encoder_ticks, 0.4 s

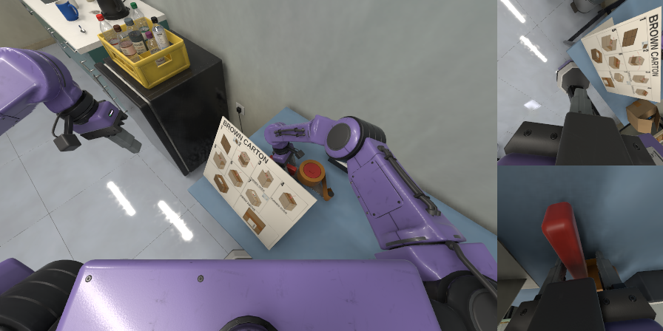R joints 88 -2 25 53 -29 -79 5, 523 -183 19, -24 -37 -90, 84 -54 0, 56. L joints 130 84 64 121 -32 -108 72, 402 295 361, 0 -30 -96, 0 -96 30, 0. Torso joints 839. Base. Head 0 60. Camera 117 0 758, 50 0 -87, 0 -100 0
3049,2021,2337,2647,1722,1148,2103,56,3527,3007,2772,3429,1689,820,2872,0,839,0,0,2048,2048,2732

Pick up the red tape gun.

3044,2021,2335,2645,1718,1157,2099,12,3526,3003,2772,3426,1689,822,2871,0,839,0,0,2048,2048,2732
